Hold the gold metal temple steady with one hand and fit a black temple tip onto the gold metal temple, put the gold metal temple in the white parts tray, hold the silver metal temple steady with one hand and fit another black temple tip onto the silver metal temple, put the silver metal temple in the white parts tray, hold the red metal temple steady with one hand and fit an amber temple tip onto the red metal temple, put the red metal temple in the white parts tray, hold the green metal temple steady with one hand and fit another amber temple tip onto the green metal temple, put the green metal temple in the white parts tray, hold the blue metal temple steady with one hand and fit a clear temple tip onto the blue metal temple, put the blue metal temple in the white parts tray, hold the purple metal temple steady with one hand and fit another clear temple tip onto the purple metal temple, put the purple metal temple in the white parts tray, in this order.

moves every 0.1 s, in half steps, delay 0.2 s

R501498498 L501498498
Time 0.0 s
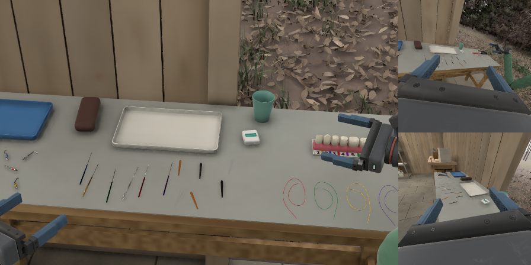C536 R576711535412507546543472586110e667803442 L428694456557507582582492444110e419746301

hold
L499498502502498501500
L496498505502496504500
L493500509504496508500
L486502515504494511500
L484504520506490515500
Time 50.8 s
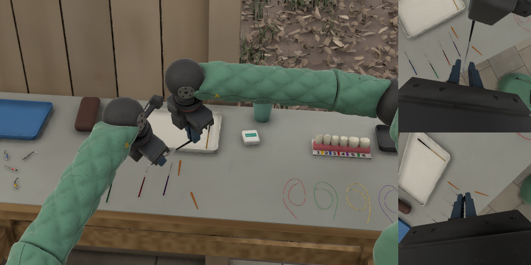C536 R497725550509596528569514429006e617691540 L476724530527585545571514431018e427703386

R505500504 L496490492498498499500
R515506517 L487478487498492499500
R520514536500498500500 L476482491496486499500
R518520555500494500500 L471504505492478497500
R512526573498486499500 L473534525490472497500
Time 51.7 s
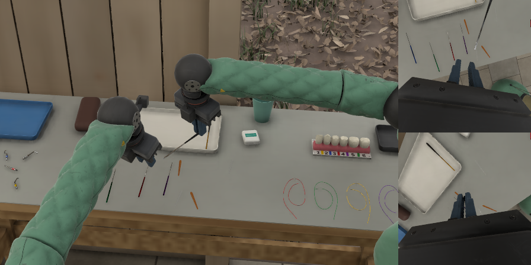C536 R501733569508596527578511438006e622692540 L469731535519588543586506449018e429702388

R504528602499468494500 L481570546492464497500
R504530602499468494500 L482568542494466498500
R504530602498468496500e459506501 L486564535496468499500
R504532602498466496500 L492552527497476500500
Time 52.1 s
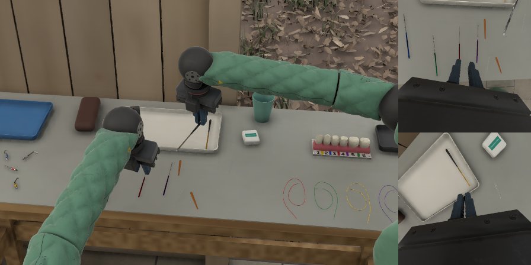C536 R501740590506597525590506457006e620694540 L464746544511591540596501471018e435705396

R505528601501466496500 L495538516498484499500
R503532596501470496500 L499524507500490500500
R502538588500476497500
R502546565501484498500
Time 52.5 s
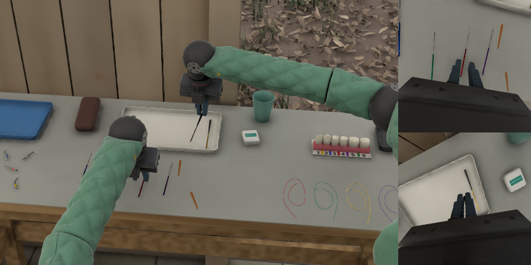C536 R502747612504597525598502479006e615694540 L463757550506592539599499486018e441709402

R502552537
R502548514 L501496498
R500536503
R500520497500500500510
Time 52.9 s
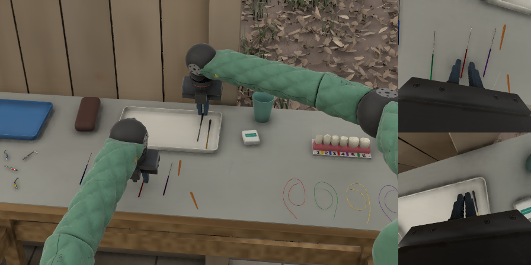C536 R503758624503597525599500488006e608697540 L463758550505592540599500487018e441710402

R499508494500500500508
hold
hold
hold
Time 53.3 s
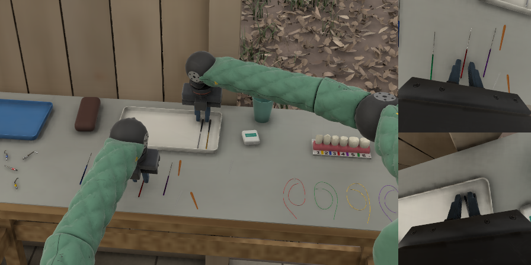C536 R503762624503597525599500488016e607700539 L463758550505592540599500487018e441710402

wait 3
R500478497
R499462494500500500514
R495448481
R491448460500498500500
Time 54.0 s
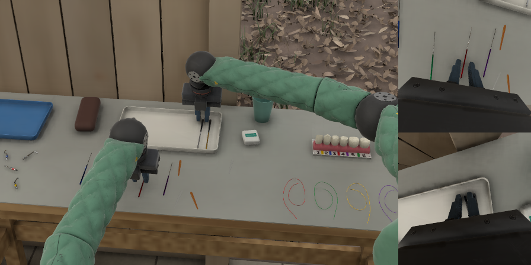C536 R503762624503597525599500488014e607700539 L463758550505592540599500487018e442710402

R482462435
R475482415501496498500
R470496403501496498500
R469498400501496498500
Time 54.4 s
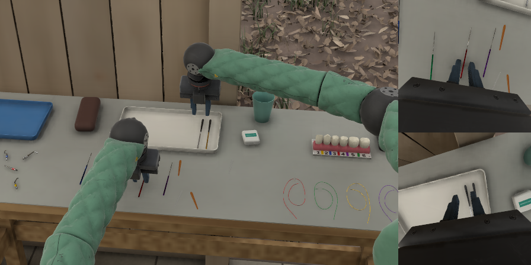C536 R501753617502597525599501489028e610697540 L463758550505592540599500487018e441710402

R469498400500496500500e491506498
R468498398500496500500
R469496400
R471498404500498500500
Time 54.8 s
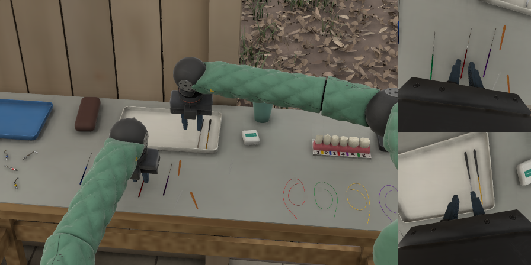C536 R494753598502596527600500492028e613697540 L463758550505592540599500487018e442710402

R476504420500496500500
R479510436
R486520459500498500500
R495524483
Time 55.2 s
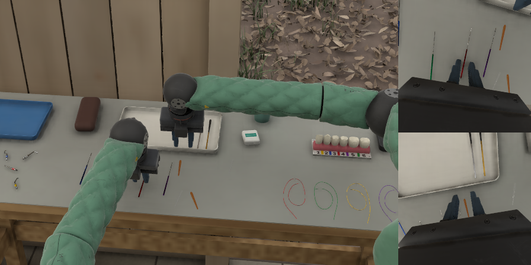C536 R489753579501596527600500494028e613698540 L463758550505592540599500487018e442709402

R500516497
hold
R500496497
hold
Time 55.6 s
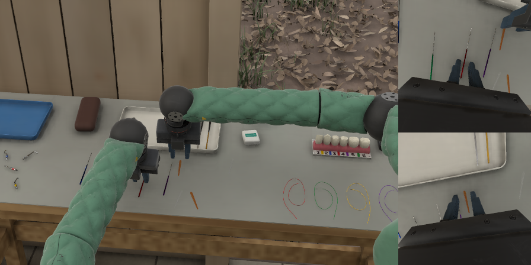C536 R487758575501596527600500495028e612700539 L463758550505592540599500487018e442709402

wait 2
R502510504500500500486 L502510504
R503522510500502500500 L504522511
R503524510 L504524511
R501518506 L502518507
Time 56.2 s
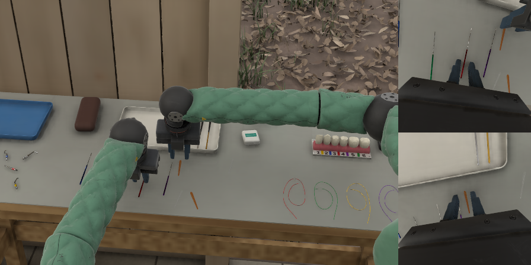C536 R487759575501596527600500495028e612701539 L463758551505592540599500487018e442710403

R500508500 L500508500
R500502497 L501502496
L500500497
L500500497
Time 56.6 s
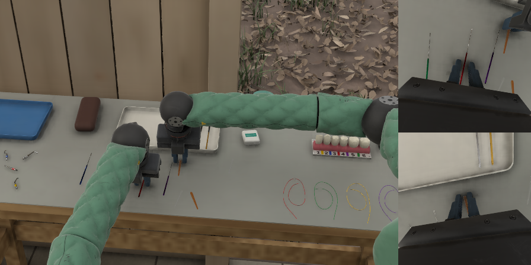C536 R487763577501596527600500494014e611702539 L463763553505592540599500487018e444712404

hold
R501500498500500500486 L500500497500500500482
hold
hold
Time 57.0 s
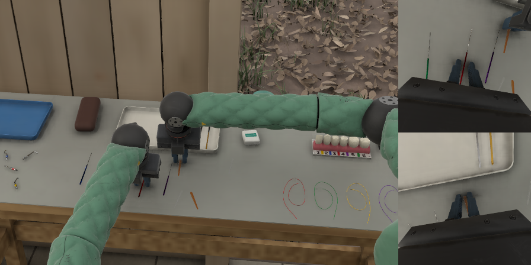C536 R487763577501596527600500494014e611703539 L463763553505592540599500487018e444712404

hold
R500498497 L500498497
R500486497 L500486497
R500472497500502500500 L500472497500502500500
R507452495502512501500 L505452494500512503500
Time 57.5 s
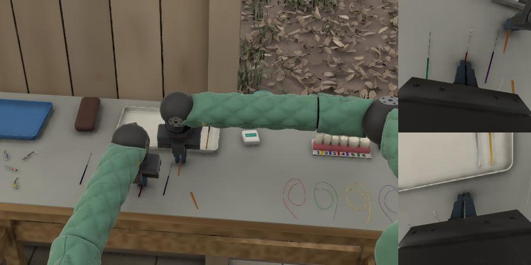C536 R487763577501596527600500494006e611703539 L463763553505592540599500487002e444712404

R513438490502522504500e496482502 L512438484502522504500
R525432484502530507500 L523428474502530507500
R536430480502536507500 L530422465502534507500
R544432476501538506500 L539424460502536507500
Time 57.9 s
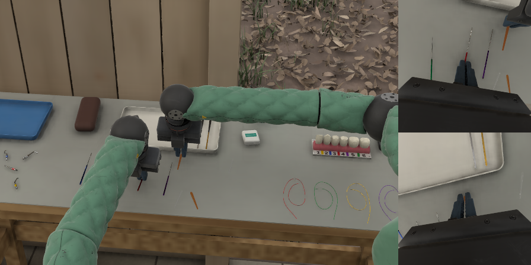C536 R488756576502596528599502486006e612700539 L464756552507592539598502480002e443708404

R545436475501536506500 L539430457502536504500
R547436473502536507500 L540428455503538505500
R548436474503536505500 L537428456503538505500
R547436473503536505500 L536432457503534505500
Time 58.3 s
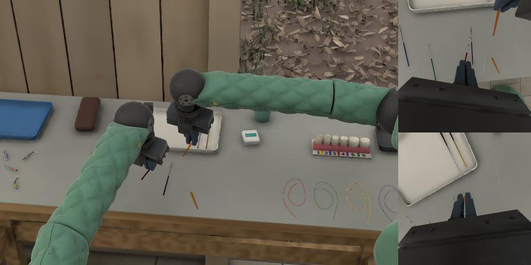C536 R496743572505596528592507462006e620696540 L471741544512591539590507457002e437702399

R545436475501534506500 L532440462503530505500
R541444476501532506500 L525454471503522505500
R530454481502526504500 L519468479500516503500
R509472479502516501500e489492501 L510480487500510500500
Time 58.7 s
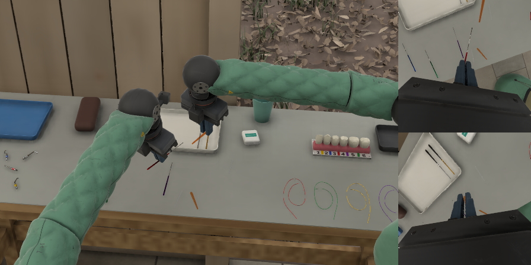C536 R506730567507596529579512440006e627692540 L478728536517591538577512437002e433697395

R490488477
R483496479 L500496497
R488496486
R496496492
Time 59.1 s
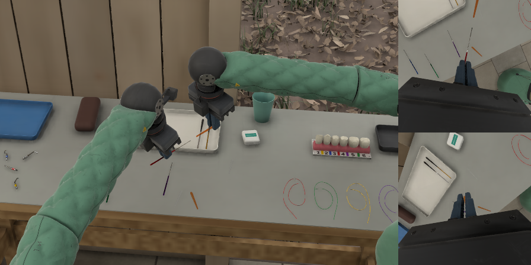C536 R509725563509595528571514431006e629690540 L481724534519591537571513431002e432695394

hold
L502496497
hold
R500496497
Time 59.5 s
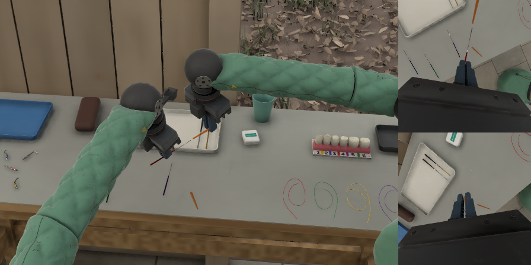C536 R507725562509595528571514431006e627690540 L481724534519591537571513431002e432695394

hold
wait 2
R499496494
R497496490502498501500
R496496489
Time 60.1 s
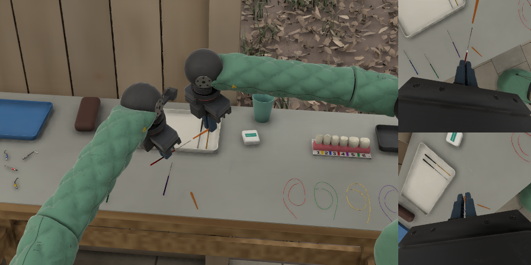C536 R507725562509595528571514431006e627690540 L481724534519591537571513431002e432695394

R496496492
hold
hold
hold
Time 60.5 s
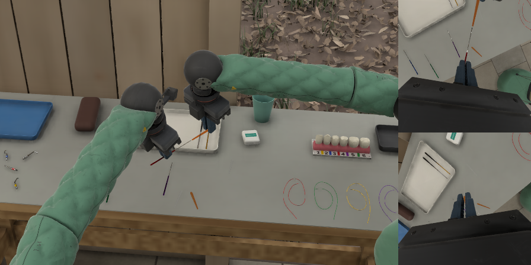C536 R506725561508595529572514432006e627690540 L481724534519591537571513431002e432695394

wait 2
R498494496
R498494493
R495496491
R495496491
R496496492
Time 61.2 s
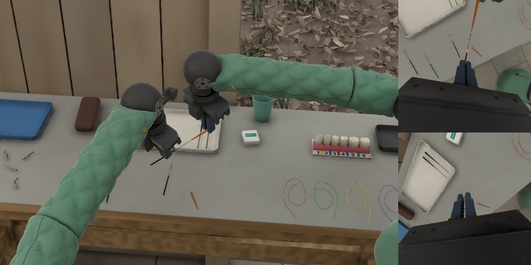C536 R506725560508595529572514432006e627690540 L481724534519591537571513431002e432695394

hold
hold
R500496497
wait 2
R497496495
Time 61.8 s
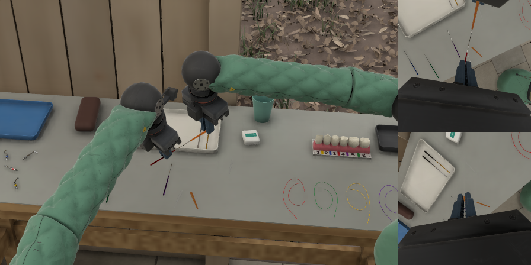C536 R505725560508595529572514432006e626690540 L481724534519591537571513431002e432695394

R493496489
R490496487
R490496487
R493496489
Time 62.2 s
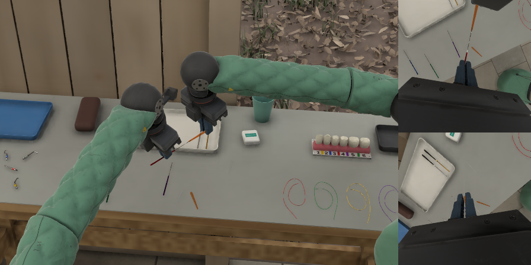C536 R504725559508595529572514432006e625691540 L481724534519591537571513431002e432695394

hold
hold
hold
L500496497502500501511
hold
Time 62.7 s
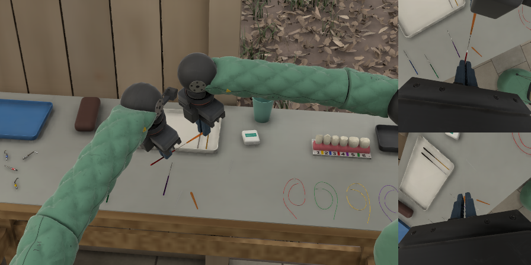C536 R503725557508595529572514432006e624691540 L481724534519591537571513431002e432695394

hold
hold
L491498488505500494500
L477498471514502485500
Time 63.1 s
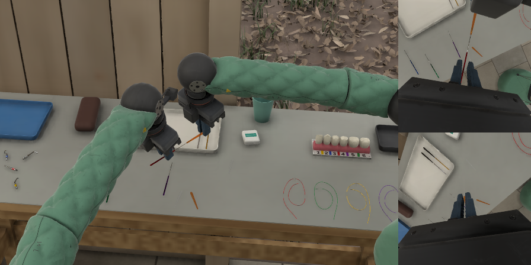C536 R503725557508595529572514432006e624691540 L481724534519591538571514431013e432695394

L469500465517504485500
L480500477510502490500
hold
hold
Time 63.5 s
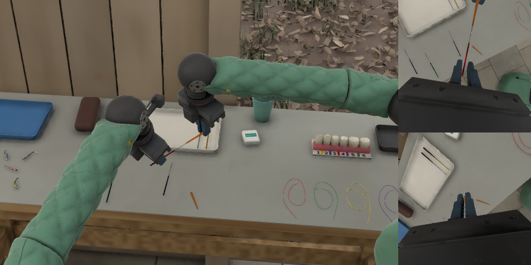C536 R503725557508595529572514432006e624691540 L476724529526586545571514431013e427701386

R501498498 L503496500
hold
L497496495500500500487
hold
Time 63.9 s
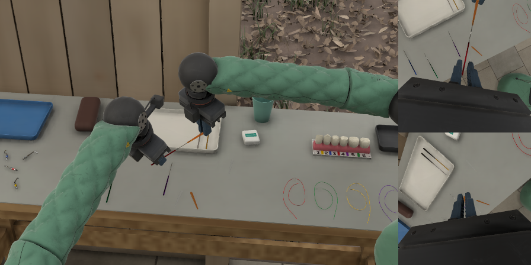C536 R504725558508595529572514432006e624691540 L477724530527585545571514431013e427702386

hold
hold
R498496493
R490496487
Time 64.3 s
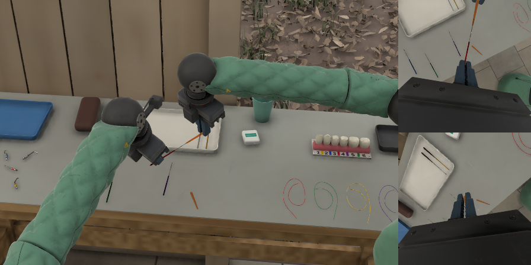C536 R503725557508595529572514432006e624691540 L476724529527585545571514431002e427702385

R485496480
R483496479
R482496478
R482496478
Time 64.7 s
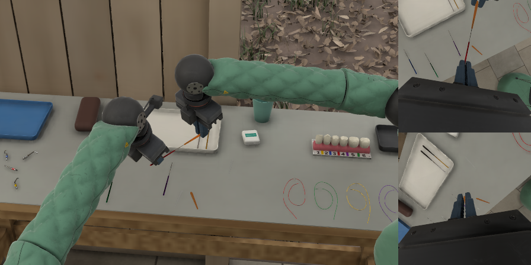C536 R501725556509595529572514432006e622691540 L476724529526586544571513431002e427702385

R481496475
R480496474
R480496477
R483496479
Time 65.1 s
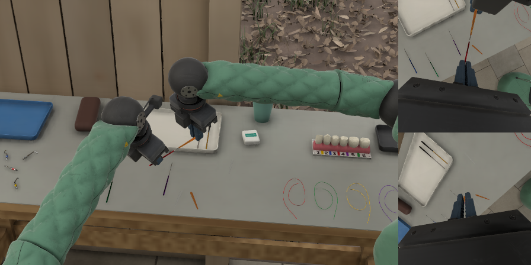C536 R498725552509595529572514432006e619691540 L476724529526586544571514431002e427701385

R488496483
hold
hold
L507496501
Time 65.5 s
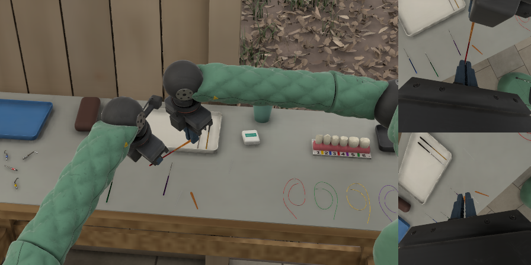C536 R496725550509595529572514432006e616692540 L476724529526586544571513431002e427701385

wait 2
R498496496
R501496498
R503496500
R503496500
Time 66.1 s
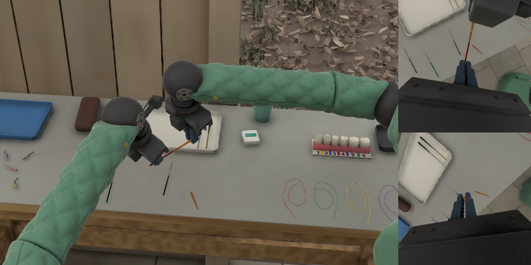C536 R496725550509595529572514432006e616692540 L476724529526586544571514431002e427701385

R503496500
hold
hold
hold
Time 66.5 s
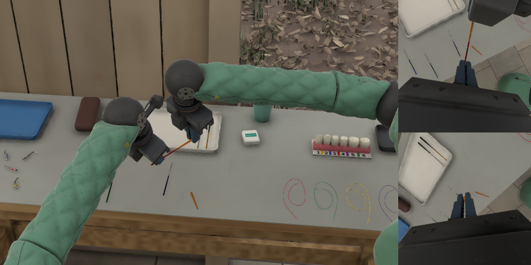C536 R497725551508595529572514432006e617692540 L476724530527586544571514431002e427702386

hold
L500496497502500501516
hold
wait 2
R506500505 L496490492498498499500
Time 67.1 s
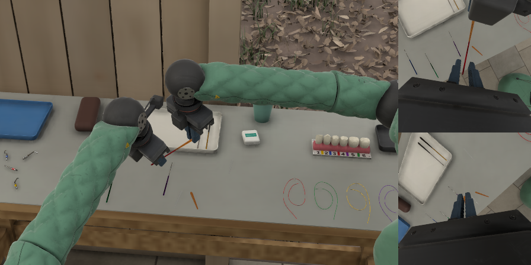C536 R497725551508595529572514432006e617692540 L476724530526585545571514431018e427702386

R514508518 L487476485497492498500
R517516536498498499500e513504500 L468478485494484498500
R514520554498494499500 L450500499492478497500
R508524575500486497500 L436532513490470497500
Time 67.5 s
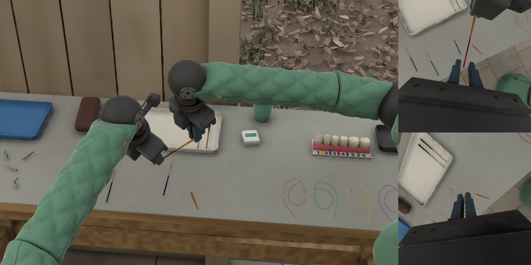C536 R498726553508595529572514432006e618692540 L474722528525586545574513434018e426701385

R501530590498478496500 L432556528490464497500
R496532599498470493500 L434570535490462497500
R495530600499468494500 L437572535491462495500
R495528603499468494500 L436572533492460497500
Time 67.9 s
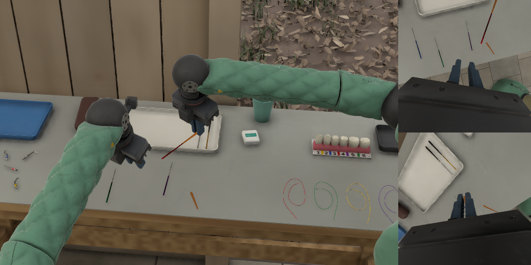C536 R499733570508596527580511440006e621692540 L462730532518588543587506451018e426700385

R497528602498468496500 L436570533492460497500
R497528602499468494500 L441566533494462498500
R497530602499468494500 L451562530496466499500
R495530600499468494500 L469552524497474500500
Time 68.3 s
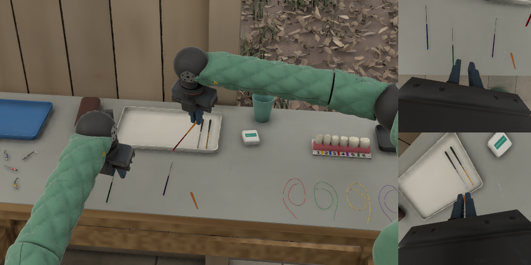C536 R498740591506596527591506460006e618694540 L448745540509591541597501476018e430704390

R495532603499468494500 L480544515497482500500
R495534598501472496500 L494530508500490500500
R495538588502476497500
R498546567501484498500 L500498497502498501500
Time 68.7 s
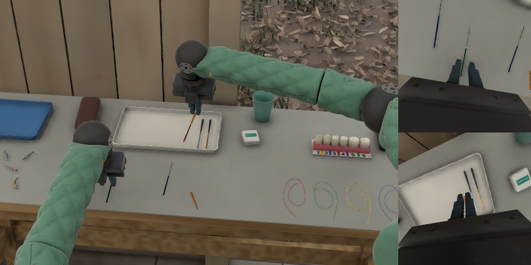C536 R497747612504597526598501481006e610695540 L442757545503592539600500492018e435708395

R500552538
R499548514
R499536502
R500522497500500500510e467510494 L501496498
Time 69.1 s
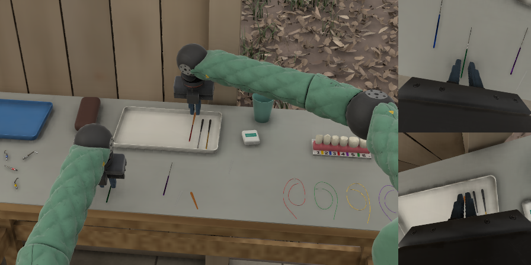C536 R497758625503596526599500490006e602698539 L442758545502592540600500494018e435708395

R501508496500498500508e471508495
hold
hold
hold
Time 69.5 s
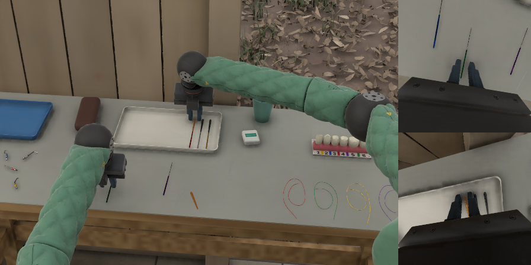C536 R497762625503596527600500491016e601699539 L442758545502592540600500494018e435708395

R500496497
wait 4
R501476496
R500458490
R499444472 L501494496
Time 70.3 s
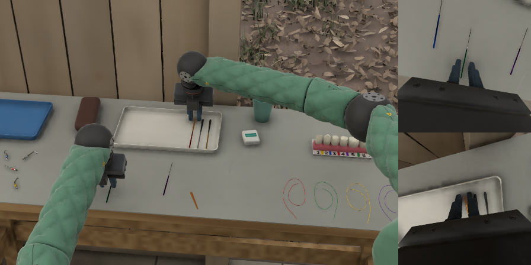C536 R497762625503596526600500491014e601700539 L442758545502592540600500494018e435708395

R499448449500496500514
R500464422500492500500
R499486400498488499500
R499498388498486499500
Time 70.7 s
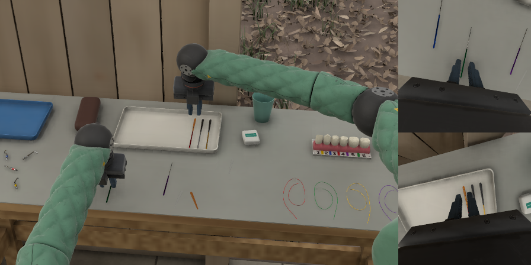C536 R497753618502596527600500492014e605697539 L442757545502592540600500494018e435708395

R499500382497484500500
R499498382497484500500
R499498385497484500500
R497500381498484499500e514508498
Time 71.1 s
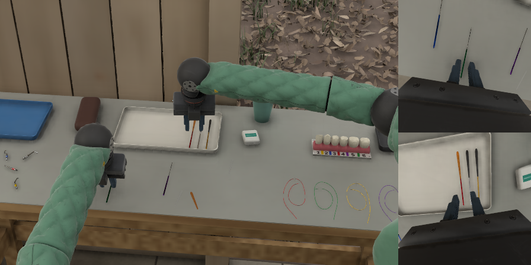C536 R497752596499596526600500502028e616697540 L442757545502592540600500494018e435708395

R498500382497486498500e510504500 Le518514516
R499498382496486499500
R499498385497486500500
R499498385497484500500
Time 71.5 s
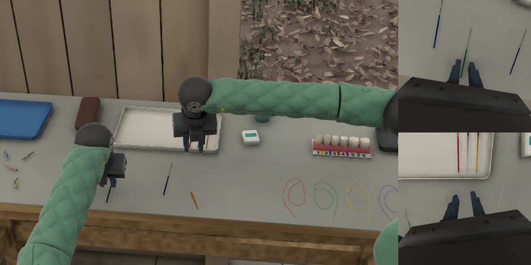C536 R496753573497597525599500513028e623697540 L442757545502592540600500493018e435709395

R498500389498484499500
R497504404498486499500
R496510418500490500500 L500498497
R497520449499494502500
